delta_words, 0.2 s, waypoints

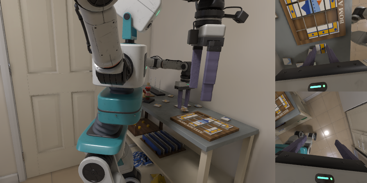R 178 114 475, 0 100 0, -9 0 -100, 128. L 309 374 1070, 0 100 0, -89 0 -45, 44. Base. Camera 433, 1 26 97, 100 -4 0

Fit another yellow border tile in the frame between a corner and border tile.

R right 0 tipaway 0 L near 59 ccw 1 close 6 B500500500
